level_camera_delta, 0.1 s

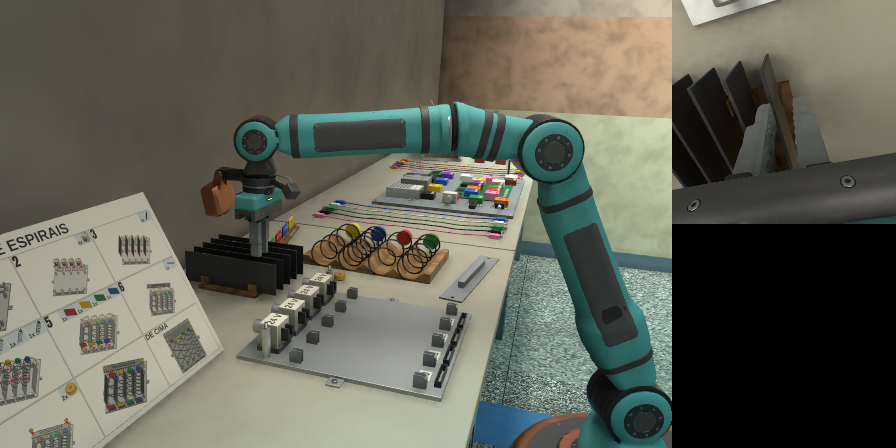R -147 387 1158, 0 100 0, -37 0 -93, 17. Base. Camera 1348, 1 27 96, 100 -2 0

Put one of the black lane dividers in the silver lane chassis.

R466512519500500500500 B500500500
